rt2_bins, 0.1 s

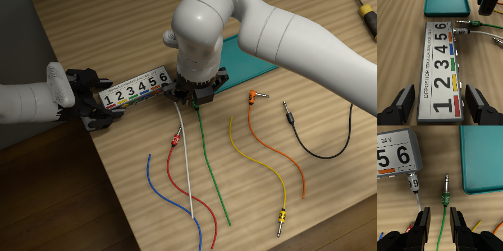R 636 17 71, 0 0 -100, -8 -100 0, 26. L 708 180 35, 4 -77 -64, -100 -5 0, 66. Camera 336 185 885, 28 -16 -95, -38 -93 4

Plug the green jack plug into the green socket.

0 128 127 126 128 128 127 176 128 128 128 128 128 128 58
